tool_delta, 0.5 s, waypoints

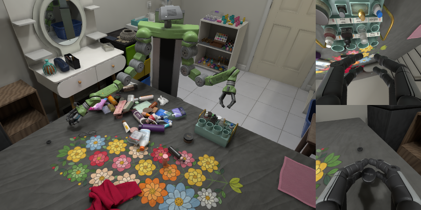R -629 1069 1145, -72 50 -48, -55 0 84, 0, tips 18 -6 146, 18 7 146, -18 25 147, -18 -24 146. L 524 910 1168, -22 71 -67, 82 -24 -52, 24, tips 18 20 147, 18 -20 147, -18 -20 147, -18 20 147. Base. Camera 1163, 2 62 79, 100 -3 0

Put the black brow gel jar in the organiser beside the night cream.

R498492471500498500500t500502499i500496498m500495499r500505499 L500500500500500500501t500500500i500500500m500500500r500500500 B500500500
